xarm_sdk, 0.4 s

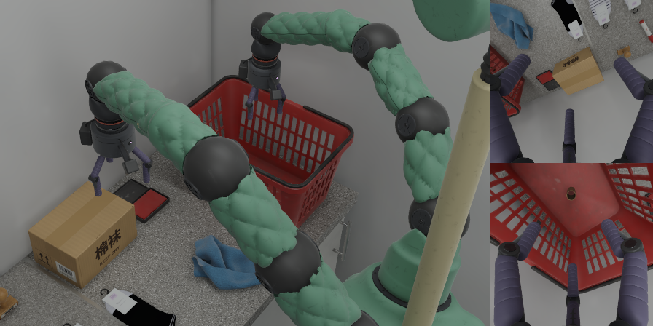R 615 -428 291, 0 0 -100, 9 100 0, 80. L 609 109 448, 0 0 -100, 0 100 0, 102. Camera -218 888 1517, 41 -61 -67, -82 -58 3
right.set_servo_cartesian([614.6, -428.4, 291.2, 179.8, 0.0, 175.0])
right.set_gripper_position(667)
left.set_servo_cartesian([608.7, 109.5, 447.9, 179.9, -0.1, 180.0])
left.set_gripper_position(850)

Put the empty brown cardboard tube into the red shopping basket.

right.set_servo_cartesian([614.6, -426.3, 291.2, 179.8, 0.0, 175.0])
left.set_servo_cartesian([608.8, 109.5, 447.9, 180.0, -0.1, 180.0])
